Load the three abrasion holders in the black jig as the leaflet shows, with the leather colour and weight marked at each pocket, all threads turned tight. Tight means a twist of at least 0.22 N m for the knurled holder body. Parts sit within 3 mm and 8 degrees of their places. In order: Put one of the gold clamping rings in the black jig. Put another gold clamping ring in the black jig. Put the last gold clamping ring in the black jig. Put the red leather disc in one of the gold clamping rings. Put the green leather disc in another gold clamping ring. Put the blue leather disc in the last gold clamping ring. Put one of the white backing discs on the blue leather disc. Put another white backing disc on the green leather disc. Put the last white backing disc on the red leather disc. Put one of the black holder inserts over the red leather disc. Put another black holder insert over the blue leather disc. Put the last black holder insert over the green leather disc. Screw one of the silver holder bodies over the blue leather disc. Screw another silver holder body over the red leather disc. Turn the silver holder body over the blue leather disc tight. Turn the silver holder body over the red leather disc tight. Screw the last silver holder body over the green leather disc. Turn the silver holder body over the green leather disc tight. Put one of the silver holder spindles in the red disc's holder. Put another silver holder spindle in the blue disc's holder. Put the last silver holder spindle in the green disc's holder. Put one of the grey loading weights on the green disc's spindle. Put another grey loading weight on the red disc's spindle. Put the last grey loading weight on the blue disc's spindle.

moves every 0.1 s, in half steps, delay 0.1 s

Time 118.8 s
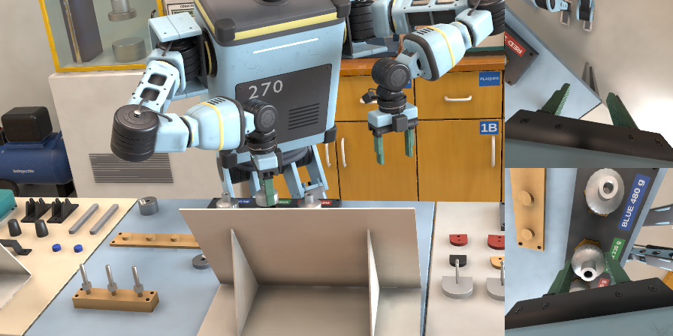C523 R488700663499600501481499598055e423632624 L569686674501600499594499533068e635609706

R499518501
R499516501
R500510500
hold
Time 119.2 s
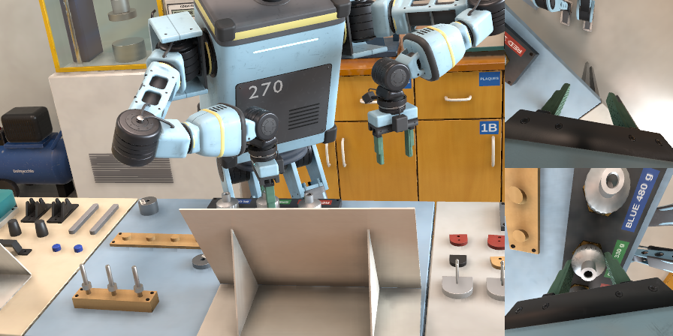C523 R488704664499600500481499598056e423634625 L569686674501600499594499533068e635609706

hold
R500504500500536500500
R501504499501574499500
R500504497500598497500
